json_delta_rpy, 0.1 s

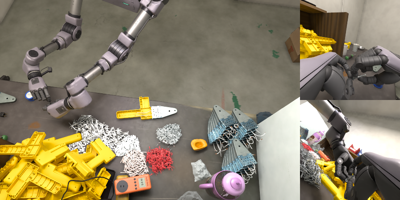R 692 -83 126, 53 55 -65, 31 59 75, 5, tips 15 32 108, 22 61 109, 5 44 74, -11 40 66, -27 38 59. L 697 -77 110, -15 -72 -68, -95 29 -11, 0, tips 15 -39 108, 21 -51 109, 5 -44 65, -12 -42 57, -28 -40 52. Base. Camera 897 546 1132, -40 -15 -91, -42 91 3

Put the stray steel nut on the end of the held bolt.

{"right": {"position": {"x": 0.4, "y": 1.2, "z": 0.4}, "rotation": {"roll": -1.1, "pitch": -1.2, "yaw": 1.3}, "grip": 0.06}}
